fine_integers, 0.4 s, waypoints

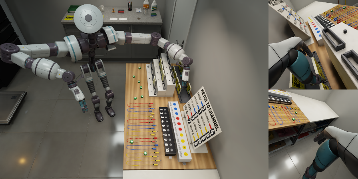R 579 -308 1098, 0 0 -100, 100 0 0, 119, tips 21 -14 152, 30 130 154, 6 130 155. L 728 656 967, -5 -12 -99, -89 47 -2, 51, tips 21 -10 153, 22 -107 155, 9 -54 93. Base. Camera 1521 -386 2194, -58 35 -73, 51 86 1
57878,-30772,109773,22218,22197,8,11900,2126,-1356,15191,2996,12956,15361,573,13025,15452,72763,65596,96709,15687,-26000,1231,5052,2138,-962,15336,2176,-10658,15451,871,-5450,9290,0,0,0

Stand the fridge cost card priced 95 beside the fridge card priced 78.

57846,-30775,109711,22230,22201,-1,11900,2125,-1353,15192,2996,12954,15362,572,13023,15453,72729,65588,96176,15687,-25995,1245,4772,2141,-1289,15339,2176,-10258,15451,872,-5465,9223,10,5,1
